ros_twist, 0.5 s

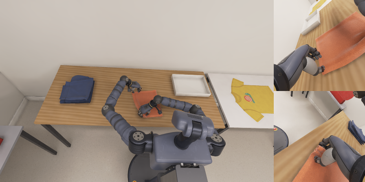R 400 142 18, 1 -5 -100, -29 95 -5, 34, tips 16 25 124, 21 73 125, 4 77 125, -12 71 121, -28 73 109. L 626 223 61, 1 -5 -100, -29 96 -5, 32, tips 15 -23 124, 21 -70 125, 4 -71 125, -13 -71 121, -28 -72 109. Base. Camera -177 284 1152, 60 -5 -80, 1 -100 7

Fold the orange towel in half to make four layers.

right_twist: {linear: {x: -0.001, y: -0.001, z: 0.000}, angular: {x: -0.01, y: -0.01, z: 0.00}}
right_gripper: {position: 0.053}
right_thumb: {thumb_x: 0.000, thumb_y: -0.031, thumb_z: 0.005}
right_index: {index_x: 0.000, index_y: 0.025, index_z: 0.005}
right_middle: {middle_x: 0.000, middle_y: 0.021, middle_z: 0.002}
right_ring: {ring_x: 0.000, ring_y: 0.024, ring_z: 0.003}
right_little: {little_x: 0.000, little_y: 0.022, little_z: 0.000}
left_twist: {linear: {x: 0.000, y: 0.000, z: 0.000}, angular: {x: 0.00, y: 0.00, z: 0.00}}
left_gripper: {position: 0.032}
left_thumb: {thumb_x: 0.000, thumb_y: 0.000, thumb_z: 0.000}
left_index: {index_x: 0.000, index_y: 0.000, index_z: 0.000}
left_middle: {middle_x: 0.000, middle_y: 0.000, middle_z: 0.000}
left_ring: {ring_x: 0.000, ring_y: 0.000, ring_z: 0.000}
left_little: {little_x: 0.000, little_y: 0.000, little_z: 0.000}
cmd_vel: {linear: {x: 0.000, y: 0.000}, angular: {z: 0.000}}
